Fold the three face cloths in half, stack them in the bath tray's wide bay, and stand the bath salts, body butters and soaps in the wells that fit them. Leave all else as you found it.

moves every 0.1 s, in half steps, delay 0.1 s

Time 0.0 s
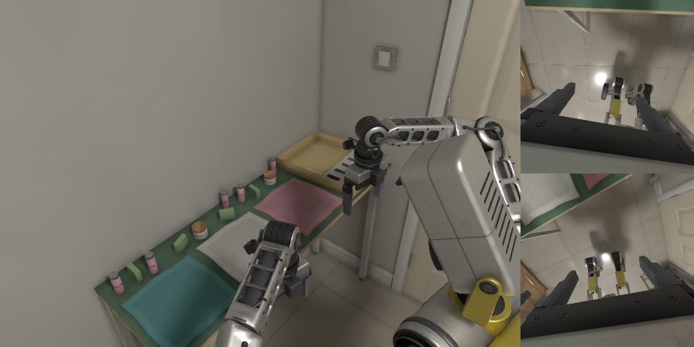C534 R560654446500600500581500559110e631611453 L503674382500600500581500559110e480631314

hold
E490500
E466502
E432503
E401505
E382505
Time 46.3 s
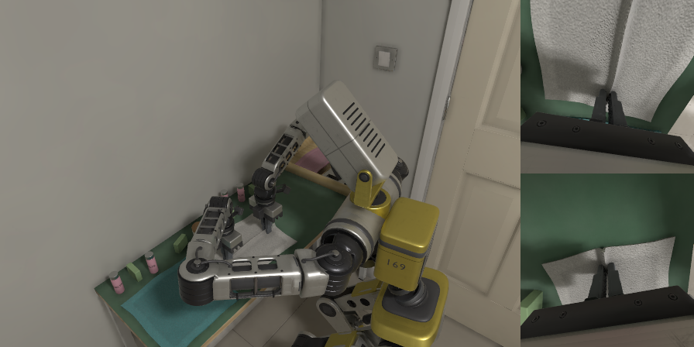C534 R494714489499600500570500429005e541627534 L462714458499600501571501429006e457652386

hold
hold
R500504500499500498490
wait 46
R500498500 L497498499
R500492500 L499492498
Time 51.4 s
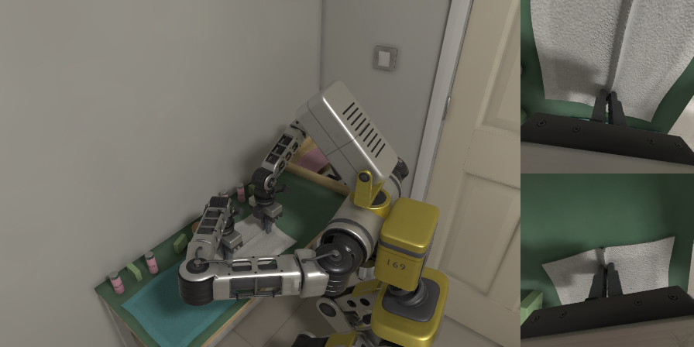C534 R494714489500600499570500429005e541628534 L462714458499600501571501429006e457652386

R500484500e507486496 L500484500500500500490
R501476502 L500476500
R501466502 L500466500
R500460500 L499460498
R498452501 L499452498
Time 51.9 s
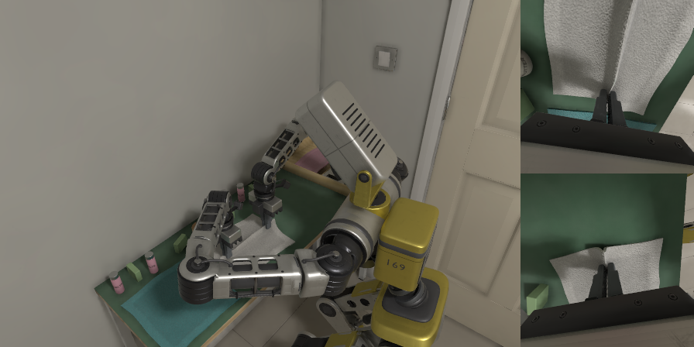C534 R494708489500600499570500429005e543625534 L462708458500600501571501429005e458650385

R500446500 L500446500
R501438502 L500440500
R500434500 L500434500e506468501
R500434500 L500432500e507466503
R501434502 L500434500e507470503
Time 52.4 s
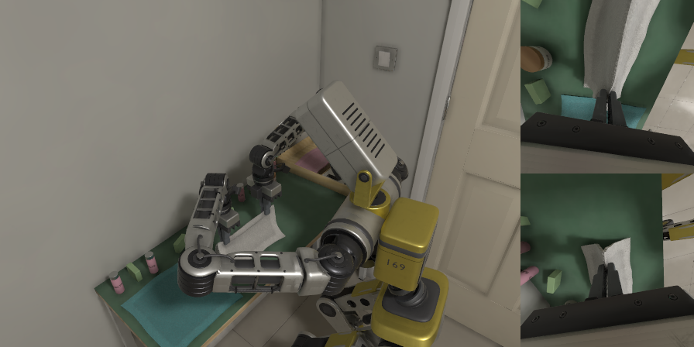C534 R494692489500600499570500429005e547619534 L462692458500600501571501429005e459644385

R500436500 L500438500e506474506
R500442500 L500442500e506476506
R500452500 L499450498e506478506
R500458500 L499458498
R500466500 L500466500
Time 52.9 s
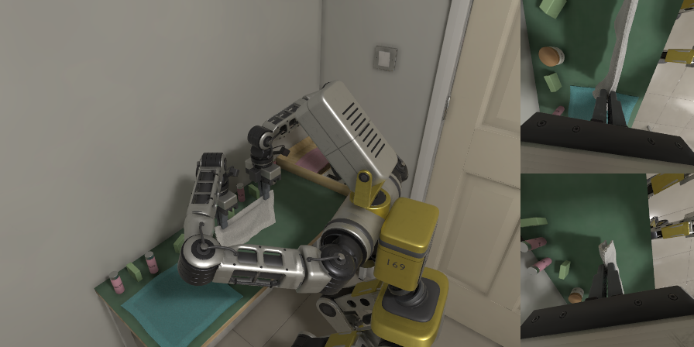C534 R494677489500600499570499429005e551613532 L462676457500600501571501429005e461637386

R501474502 L500474500
R500480500 L500482500
R500486500 L500486500
R500492500 L500492500
hold
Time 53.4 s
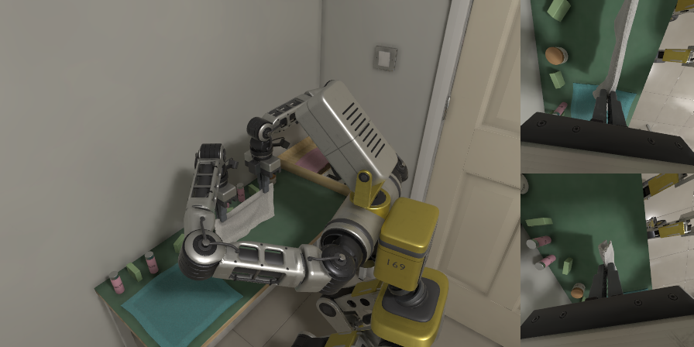C534 R494671489500600499570499429005e552612531 L462671457500600501571501429005e461634387

L499500498
hold
hold
L500500500
hold
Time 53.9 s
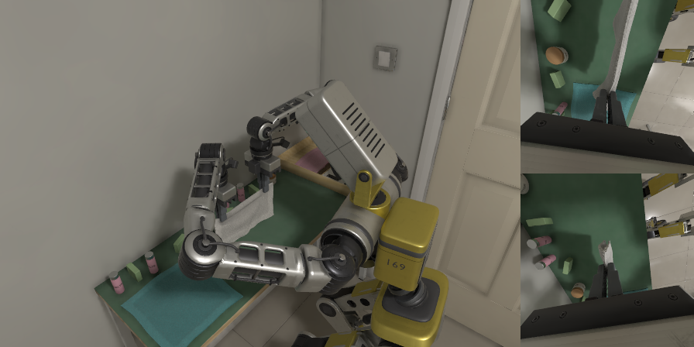C534 R494670489500600499570499429005e553611531 L462670457500600501571501429005e461634387

hold
hold
hold
hold
hold
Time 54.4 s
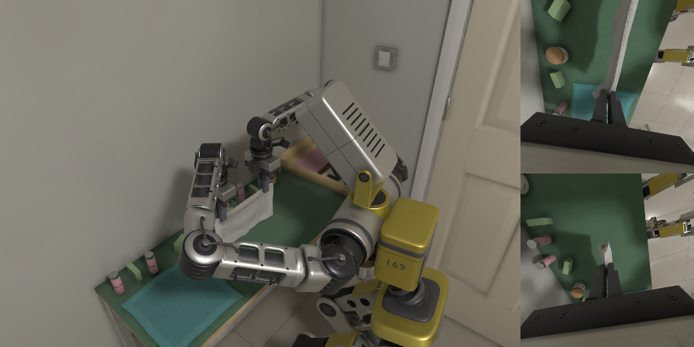C534 R494670489500600499570499429005e552611531 L462670457500600501571501429005e461634387

hold
hold
hold
hold
hold
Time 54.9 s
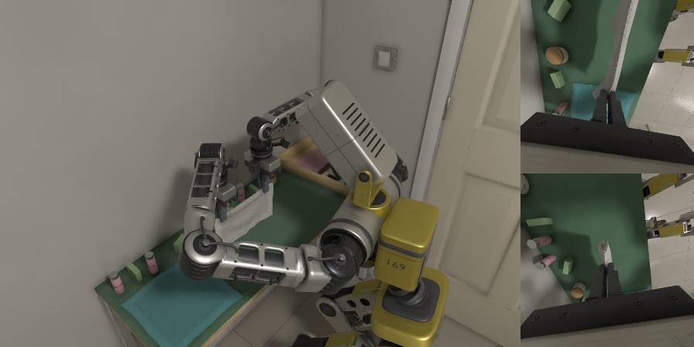C534 R494670489500600499570499429005e552611531 L462670457500600501571501429005e461634387

hold
B500500498
B500500490
B500500478
R501500502 B500500466
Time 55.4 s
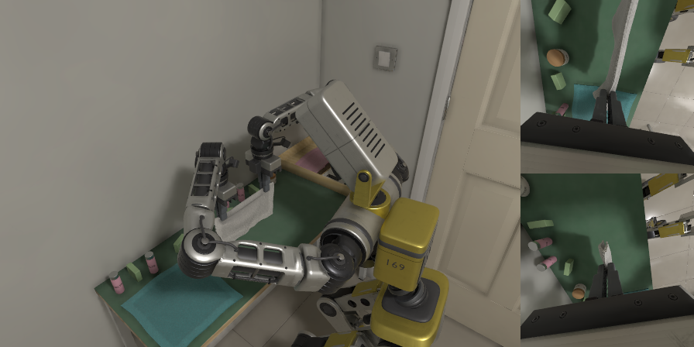C534 R495670491500600499568499427005e555611532 L463670461500600501569501427005e460634391

L501500502 B500500455
R501500502 B500500445
L500500503 B500500436
R501500502 B500500430
R501500501 B500500426
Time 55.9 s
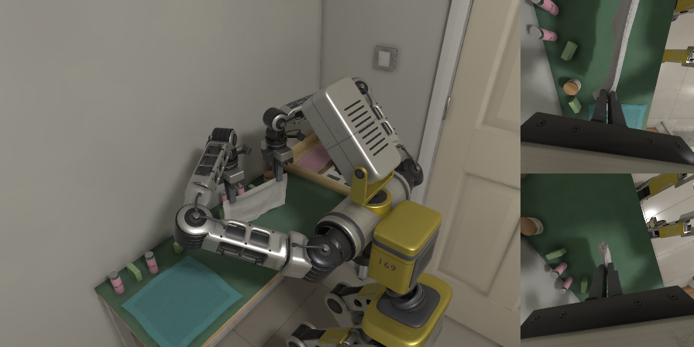C534 R507670505500600499554499416005e571611533 L469670481500600501554501416005e454634409

R501500501 B500500423
B500500422
B500500424
B500500428
B500500433
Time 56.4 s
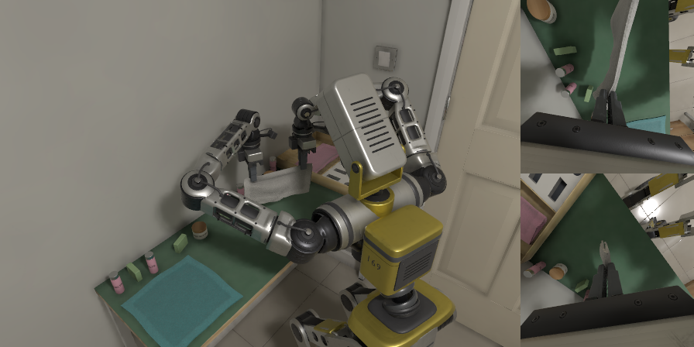C534 R530670520500600499527499404005e599612530 L487670508500600501528501404005e452634444

B500500440
B500500449
B500500459
R498500499 B500500470
L499500497 B500500483
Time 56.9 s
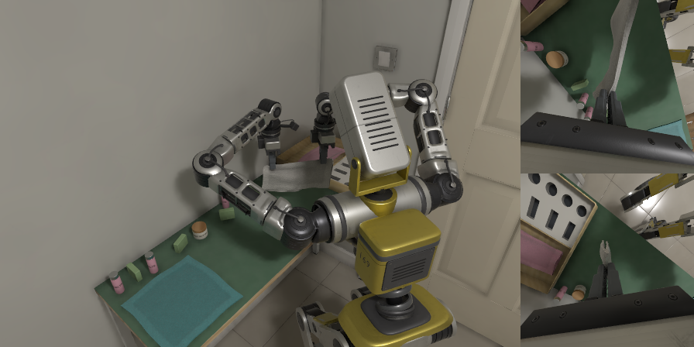C534 R547670527499600499508499400005e618612522 L502670523500600501509501400005e456634469

R498500499 L497500497
hold
hold
hold
R500500500
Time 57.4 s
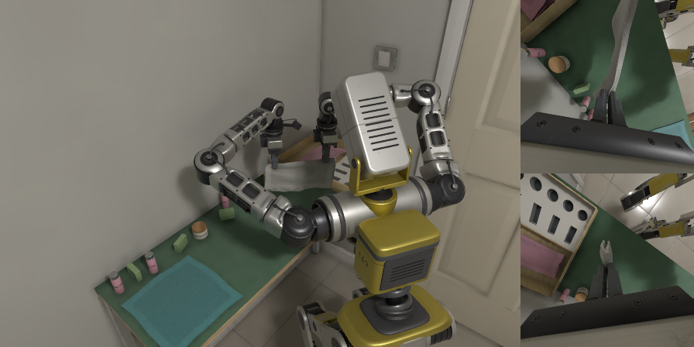C534 R548670527500600499506499400005e620612520 L504670524500600501507501400005e457634472

hold
hold
hold
hold
hold
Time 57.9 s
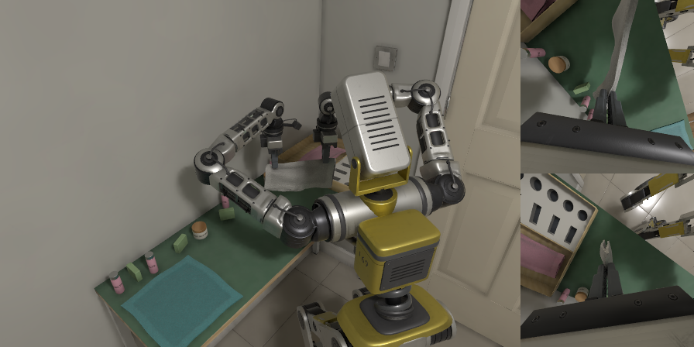C534 R548670527500600499506499400005e620612520 L504670524500600501507501400005e457634472

hold
hold
hold
hold
hold
hold
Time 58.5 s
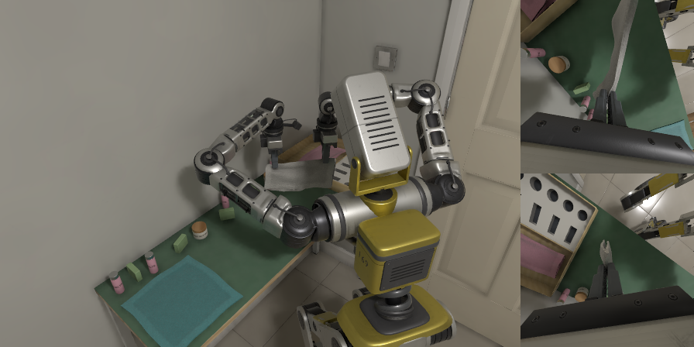C534 R548670527500600499506499400005e620612520 L504670524500600501507501400005e457634472

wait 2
R508500508502498501500 L507500506502498501500
R514500518504496501500 L513500514504496501500
R518500524503496503500 L515500519503496503500
R520500526503496503500 L517500521503496503500
R524500532506494502500 L520500524506494502500
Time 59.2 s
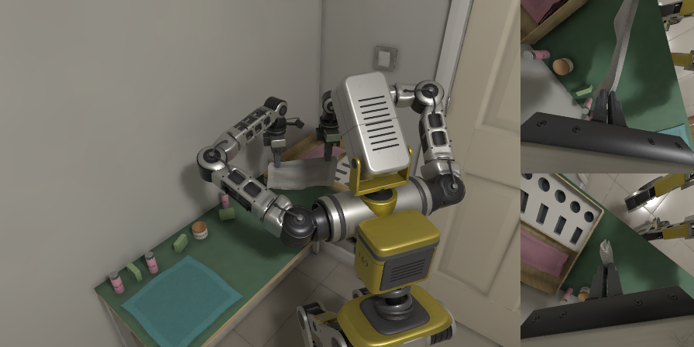C534 R551670531498600502509502400005e623612521 L506670527499600503509503400005e459633474

R528500535508492502500 L521500527508492502500
R530500542508492502500 L524500532509490505500
R534500549510490503500 L528500539509490507500
R537500558512488503500 L532500542510488507500
R540500565511486505500 L534498547513486506500
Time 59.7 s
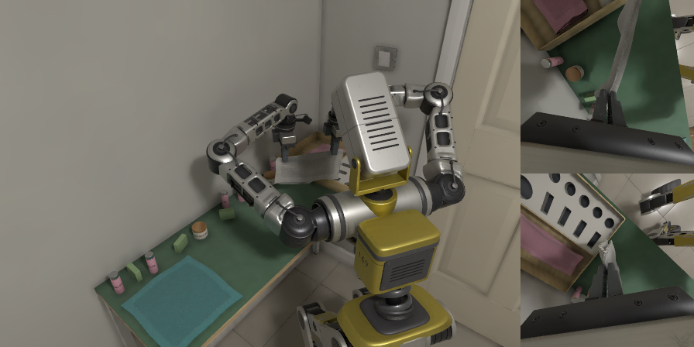C534 R559670542494599508517509402005e631615522 L514670536495599509517510402005e465632481

R542502572513486506500 L537498552513484506500e546482530
R542502578515484506500 L541500555514482508500
R542500585517482507500e537518500 L542500558516480509500
R539500590519480507500 L541500560518478509500
R535500595521478508500 L541498560518478509500
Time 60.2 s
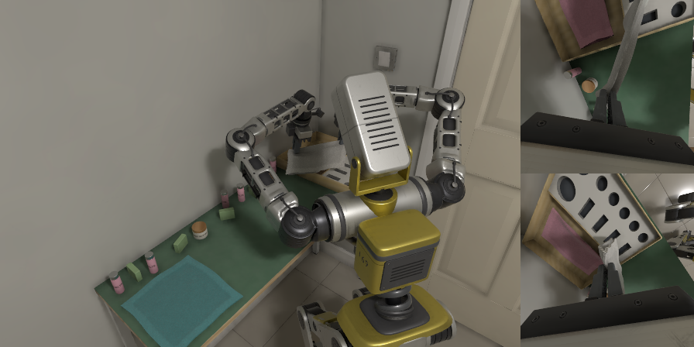C534 R569671562486597519531522407005e642620523 L525670550488597521531523408005e478628489

R531500596521478508500 L539498559520478512500
R525498596521478508500 L536500558520476512500
R519498595523478508500 L534500555522476510500
R511500593522478510500 L531500550522476510500
R505500587522476510500 L526500547520476510500
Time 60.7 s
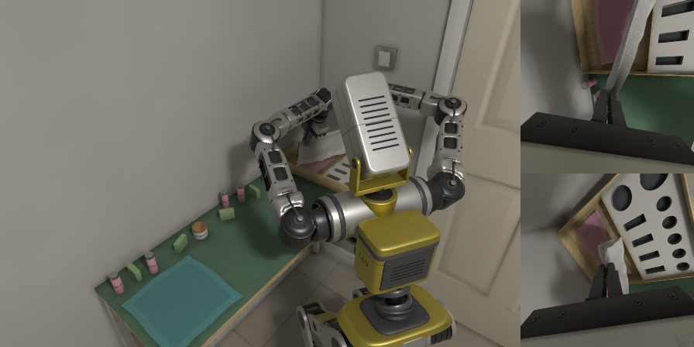C534 R575671587473591531546541421005e647628526 L536670565474590533546542422005e496627497

R496498580523476508500 L522500541520476510500
R488498573523478508500e481520515 L517500536520476510500
R484498564520480510500e479520515 L510500530520476510500
R482500557518480509500e477522516 L507500527518480509500
R475504551516486511500 L499504527516486509500
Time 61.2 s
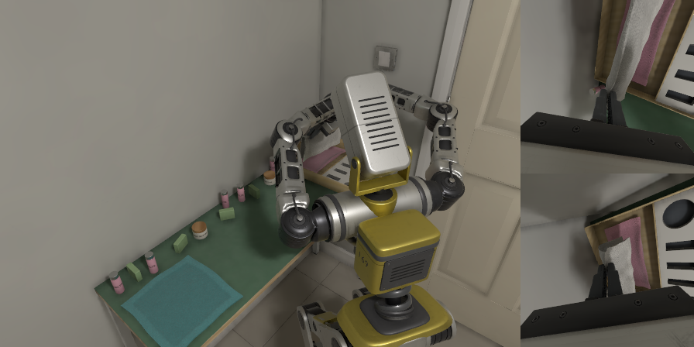C534 R573671607458582540556558441005e644635530 L541670575458581541557559442005e513629501

R474508547516494511500 L490508528514492510500
R471516544514498510500 L480516534511498512500
R472522542511500512500 L475522537509500511500e511516505
R471524537509500511500 L471524537508500509500
R474522534508502508500 L469522537508500508500
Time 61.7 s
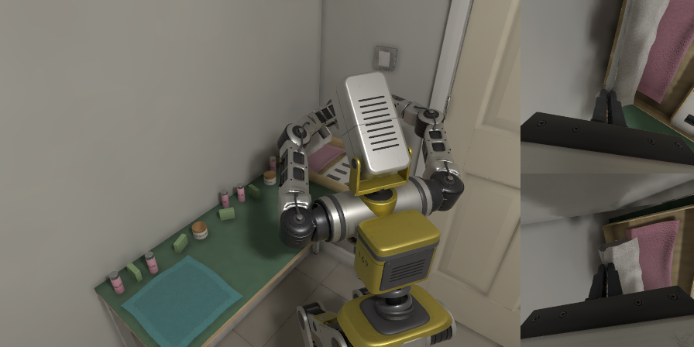C534 R566675619448572546553569451005e636642534 L537674584449572547553570452005e519633502

R477520529507502506500 L470522533506500508500
R478520525507500506500 L473520528506500508500
R482516520507500506500 L477516523505500505500
R485514517 L480512519505500505500
R485510515503500503500 L483510516
